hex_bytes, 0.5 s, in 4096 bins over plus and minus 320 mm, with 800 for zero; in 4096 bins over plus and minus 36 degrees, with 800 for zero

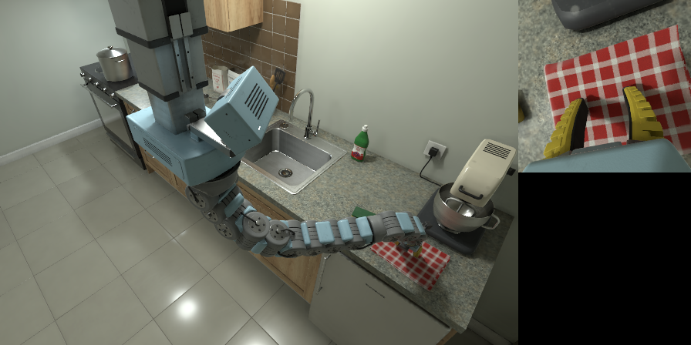R 604 1052 718, 31 91 29, 69 0 -73, 61. Base. Camera 1982, -1 66 75, 100 1 0

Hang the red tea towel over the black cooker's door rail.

7DF7FF847800800800596800800800
